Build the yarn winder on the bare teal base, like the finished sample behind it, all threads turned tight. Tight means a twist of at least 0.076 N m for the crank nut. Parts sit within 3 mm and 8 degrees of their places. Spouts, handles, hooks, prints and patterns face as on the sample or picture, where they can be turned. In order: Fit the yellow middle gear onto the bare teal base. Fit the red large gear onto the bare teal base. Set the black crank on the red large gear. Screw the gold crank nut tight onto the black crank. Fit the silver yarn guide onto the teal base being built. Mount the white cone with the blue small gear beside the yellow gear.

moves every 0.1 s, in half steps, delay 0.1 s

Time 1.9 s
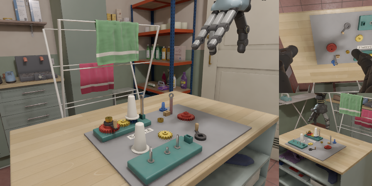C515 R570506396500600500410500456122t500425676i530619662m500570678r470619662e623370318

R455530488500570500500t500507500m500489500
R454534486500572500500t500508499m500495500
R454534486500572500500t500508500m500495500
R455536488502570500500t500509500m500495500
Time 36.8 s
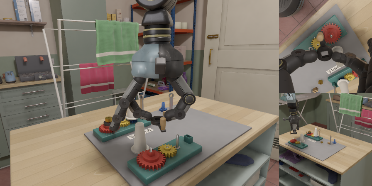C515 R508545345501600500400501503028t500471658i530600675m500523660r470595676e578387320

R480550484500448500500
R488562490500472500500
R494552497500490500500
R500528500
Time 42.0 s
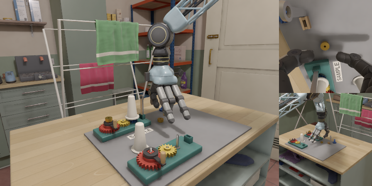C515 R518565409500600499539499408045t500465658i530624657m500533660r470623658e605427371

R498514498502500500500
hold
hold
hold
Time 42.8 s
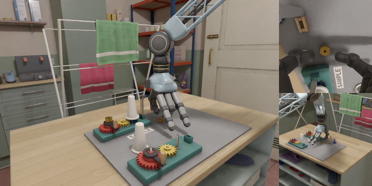C515 R518570409500600500540500408039t500466658i530624657m500529660r470623658e603431372

R500524500m500495500
R500516500t500504500m500495500
Rt500503500m500495500
Rt500503500m500495500
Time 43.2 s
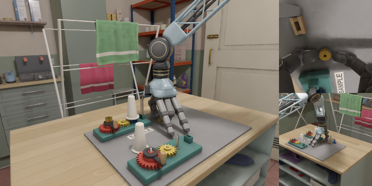C515 R517575409500600500540500408029t500471658i530624657m500523660r470623658e602434373

Rt500504500m500495500
Rt500504500m500495500
Rt500504500m500495500
Rt500500499m500498499r500501499
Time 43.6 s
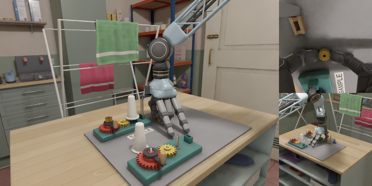C515 R517575409500600500540500408021t500475658i530624657m500519661r470623658e601434373

Rt500502498i500497502m500495497r500499500
R500502500t500504497i500493506m500492495r500495504
Ri500493506r500492506
R500496500t500506498i500492506m500491496r500493505
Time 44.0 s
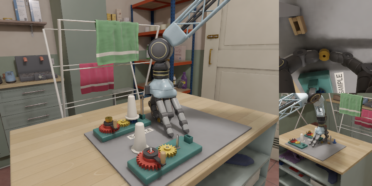C515 R517575409500600500540500408019t500475657i530620661m500517659r470618663e601434373

R502490500i500492506r500493505
R502476500i500492506r500495504
R500456500i500492505e514476492
R498430498502502500500i500492505r500500499
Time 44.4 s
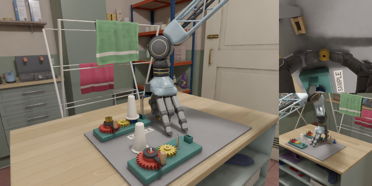C515 R518572409500600500540500408018t500475658i530611668m500517659r470607671e602433373

R497408491500506500500i500493504
R493402472500516500500i500492504
R486410445500530500500
R482432418500544498500i500494503m500492497r500505497
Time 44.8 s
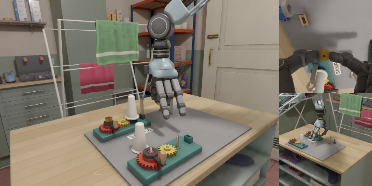C515 R517554405499600500532500405018t500475658i530601673m500517659r470603674e605422368

R478456396498556500500i500495502
R475476388498562500500e464440443
R476488384498566500500e458448442
R474496384498566500500
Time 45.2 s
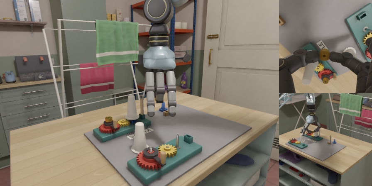C515 R513546385500600501493500400018t500475658i530595676m500517660r470607671e600407357

R474502384498566500500
R474508384498564500500
R474514384498564500500
R475522388500562500500
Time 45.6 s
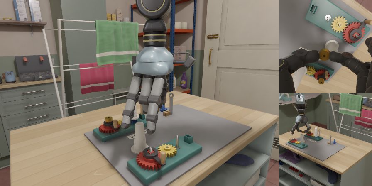C515 R508547361500600500449500414018t500475658i530595676m500517660r470608670e590398343

R478530396500558500500
R484540420498546500500
R490550452498528500500
R496544479
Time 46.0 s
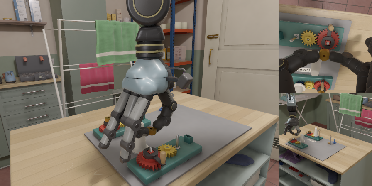C515 R504554342500600500421500438018t500475658i530595676m500517660r470608670e577394331

R499524494500502500500
hold
R502498500500500502500
R500500500
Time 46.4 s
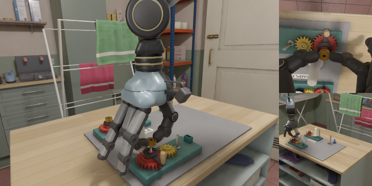C515 R504558341500600500420500440018t500475658i530595676m500517660r470608670e573397330

hold
R500500500
R498502502500500498500
R498506502501500496500
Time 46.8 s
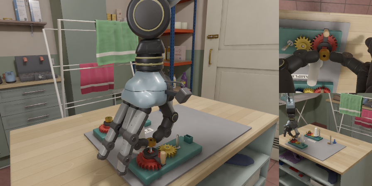C515 R503558341500600500420500440018t500475658i530595676m500517660r470608670e573397330

R498508500501500496500
R500508500
R502506500
R500508500
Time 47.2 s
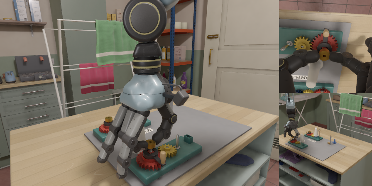C515 R503560341502600500420502440018t500475658i530595676m500517660r470608670e571398330

R500508500
R500508500
R500506500
R500506500
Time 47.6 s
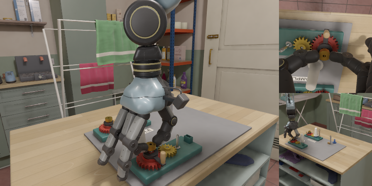C515 R503562341502600500420502440018t500475658i530595676m500517660r470608670e571399331

hold
hold
hold
R500500500
hold
hold
hold
R500500500
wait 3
R500502500500508500500t500504498m500494497
R500502500500514500500t500501499m500498499
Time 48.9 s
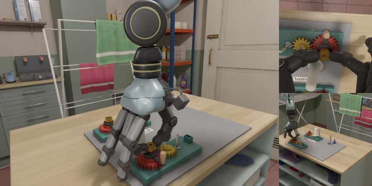C515 R503562341502600500420502440018t500476658i530595676m500517660r470608670e570399331

R500504500500508502500t500499500m500501500
R501504504500496502500
R508504534500494502500t500499500m500501500
R506502556500500502500t500499500m500501500
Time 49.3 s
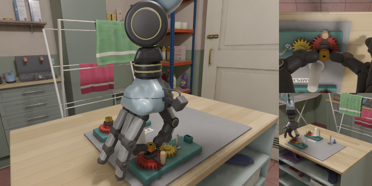C515 R503562341501600500417501444021t500474658i530595676m500519660r470608670e570399331

R475502528t500496500m500501499
R443500480t500497500m500501499
R460498460t500499500i500511494m500504500r500506496
R513500474i500517491r500507495
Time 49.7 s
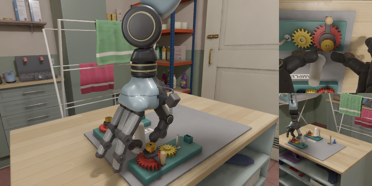C515 R499563345500600499417500444026t500472657i530595676m500521660r470608670e569402333

R549498478t500501500i500517490
R541500463t500502500i500514491r500506495
R512498447i500510493r500506495
R500500453t500502500
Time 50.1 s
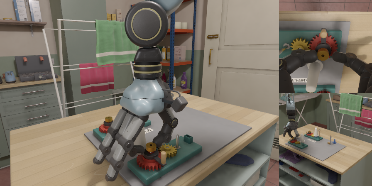C515 R503562339500600500417500444029t500471658i530613666m500524660r470614666e570399330

R528500493t500503500
R555500534t500503500r500505496
R537500543t500501500i500502499r500505496
R489500528i500503497r500508493
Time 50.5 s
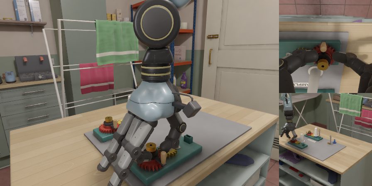C515 R508563337500600500417500444028t500473658i530619662m500524660r470616665e571396328

R458502521i500503497r500505496
R463500538r500505496
R487498550
R498498544
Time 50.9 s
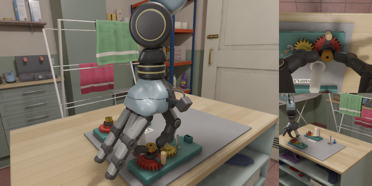C515 R504563343500600500417500444029t500474658i530622659m500526661r470621660e571399331

R469500505m500498499
R439500469i500501499m500499500r500502498
R463500459r500503497
R515500474i500502499
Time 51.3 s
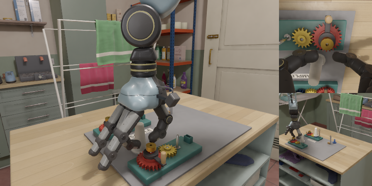C515 R498562345500600499417500444027t500474658i530623658m500524660r470622660e569402333

R547498478r500504496
R539500462
R512500447e498484477
R501500451t500501499e491490480
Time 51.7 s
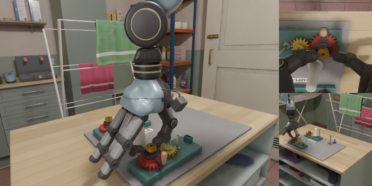C515 R503562340500600500417500444029t500472659i530625657m500524660r470622660e570399329

R526500490e511488498
R555500532t500503498e534488516
R537500541t500502499r500503497e526498523
R489498527t500501500e503512517
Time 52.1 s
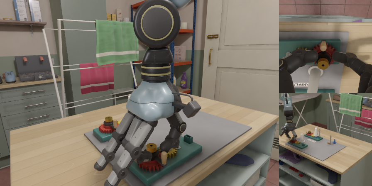C515 R508563337500600500417500444028t500473658i530625657m500524660r470622660e572396328

R457500523m500500499
R462500540m500498499
R487500550r500503497
R496500544m500498499
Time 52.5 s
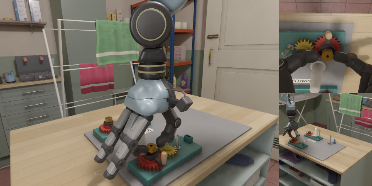C515 R504562343500600500417500444029t500474658i530625657m500526661r470621660e572399332

R469500505
R439498469r500503497
R463500459m500501500
R513502474r500503497
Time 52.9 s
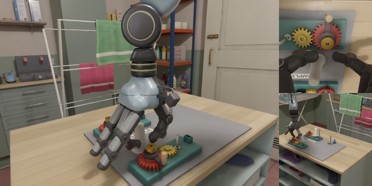C515 R499562345500600499417500444027t500474658i530625657m500524660r470620662e569402333

R545500478r500503497
R538498468500498500500r500503497
R518498481500490500500r500503497
R503500505500482500500r500503497
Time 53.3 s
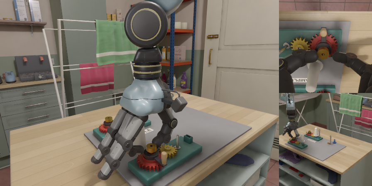C515 R503563340500600500418500443029t500472658i530625657m500525660r470617663e570399330

R499500518500486500500r500504496
hold
Rr500506495
hold
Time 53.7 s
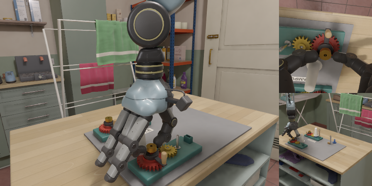C515 R503563341500600500423500437028t500473658i530625657m500525660r470615665e571399331

hold
Rr500505496
R499500494r500505496
R498500463500506500500r500505496
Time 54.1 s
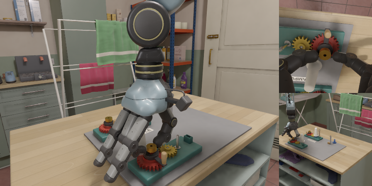C515 R503562341500600500423500437028t500473658i530625657m500525660r470618663e571399331

R503500440500512500500r500505496
R530500469500510500500
R555500522
R535500543
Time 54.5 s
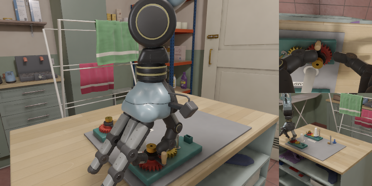C515 R505562333500600500419500441029t500472658i530625657m500525660r470623658e569397327

R489500527r500502498
R456500519
R461500536m500499500
R487500549500502500500
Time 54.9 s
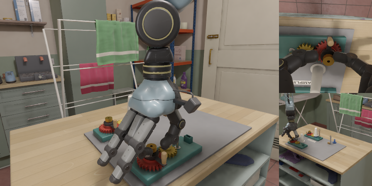C515 R506563340500600500419500441029t500473658i530625657m500526660r470623659e572398330

R498500542r500503497
R469500505m500498500
R441498467
R463500459e477504484
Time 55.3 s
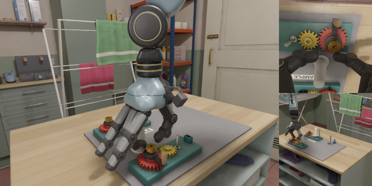C515 R503563347500600500419500442028t500473658i530625657m500525660r470622659e571401334

R515500474
R546498480
R540500460
R514500446m500501500
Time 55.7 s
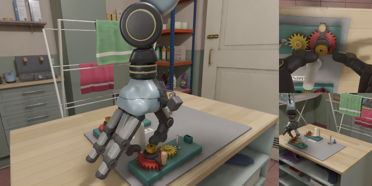C515 R502563341500600500419500442028t500473658i530625657m500524660r470622659e570400331

R503500450
R528500493
R557500535
R537500543
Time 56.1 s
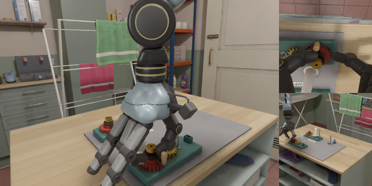C515 R505563333500600500419500442029t500473658i530625657m500525660r470622659e569397327

R489498527
R456500519
R461500536m500499500
R487500549
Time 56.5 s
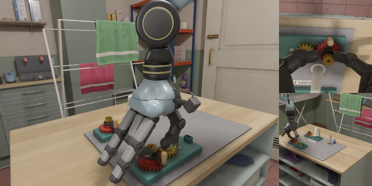C515 R506562340500600500419500442029t500473658i530625657m500525660r470622659e572398330

R498500544
R471500505
R441500467
R463500459
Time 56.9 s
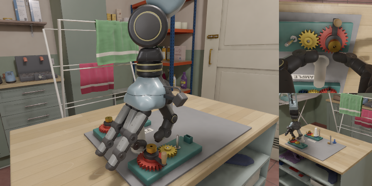C515 R503562347500600500419500442028t500473658i530625657m500525660r470622659e572401334

R513500472
R545498478
R540500460
R516500446
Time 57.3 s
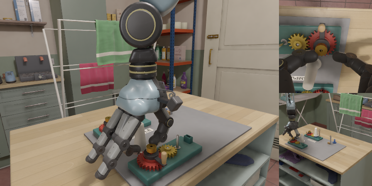C515 R502563341500600500419500442029t500472658i530625657m500525660r470622659e569400331

R503500450
R528498493t500503499
R557500535
R537500543
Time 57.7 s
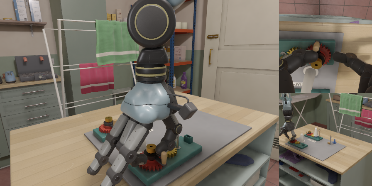C515 R505563333500600500419500442028t500473658i530625657m500525660r470622659e569397326

R489500527t500499500
R456500519t500499500
R462500530500498500500e494522521
R481500515500490500500e501514518
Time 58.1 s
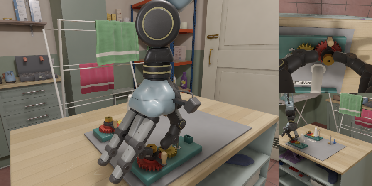C515 R506563340500600500419500442028t500473658i530625657m500525660r470622659e571398330

R494500491500484500500e501504506
R498500479500486500500t500501500m500499499
hold
R502500500
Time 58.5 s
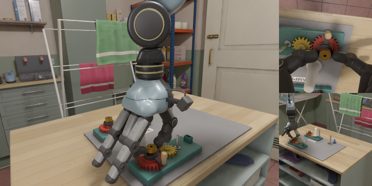C515 R504563340500600500424500435028t500473658i530625657m500525660r470622659e571399332

hold
hold
hold
R506500534500510500500
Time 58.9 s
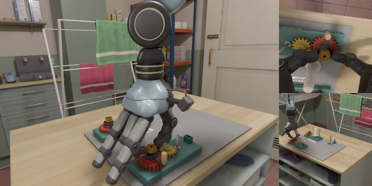C515 R504563340500600500424500435027t500473658i530625657m500524660r470622659e571399332

R504500556500518500500
R470500529
R441500477500506500500m500499500
R461498458
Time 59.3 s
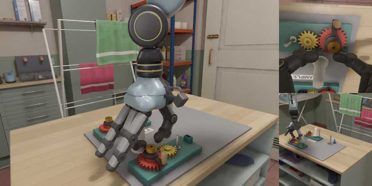C515 R503563347500600499419500441028t500474658i530625657m500525660r470622659e572401334

R515500472
R546498480
R541500463
R515500448
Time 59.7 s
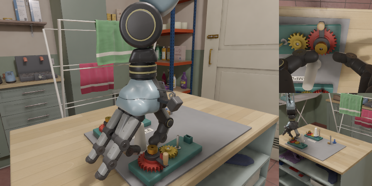C515 R502563341500600500419500442028t500473658i530625657m500525660r470622659e569400331

R505500452t500501499
R528500491t500503499
R553500532t500504498
R535500541t500503499
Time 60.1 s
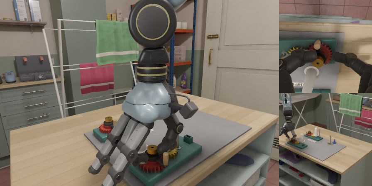C515 R505563333500600500419500442030t500471658i530625657m500525660r470622659e569397327

R489500527t500501500
R457500523
R460500531500498500500m500498499
R481500517500492500500
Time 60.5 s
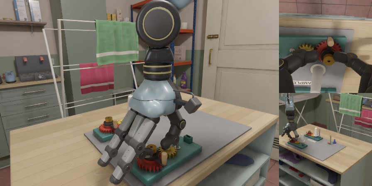C515 R506563339500600500419500441029t500473658i530625657m500526660r470622659e572398330

R494500489500484500500
R498500479500486500500m500498500
R500498490
hold
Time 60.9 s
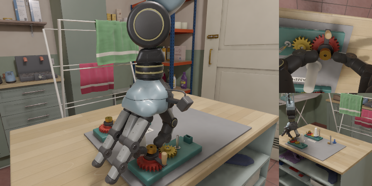C515 R504563340500600500424500435028t500473658i530625657m500524660r470622659e571399331

Rm500501500
Rm500501500
R500500500500496500500t500503500m500496500r500502498
R500500500500488500500t500505500m500495500
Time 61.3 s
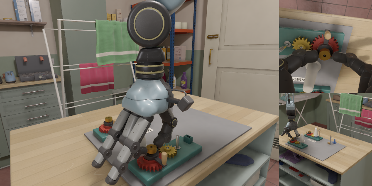C515 R504562340500600500424500435028t500473658i530625657m500524660r470622659e571399331

R500500500500484500500m500495500
R500500500500486500500t500499500m500495500r500503497
R500500500500492500500m500498500
R500500498500496500500t500502498i500499501m500495497r500502498
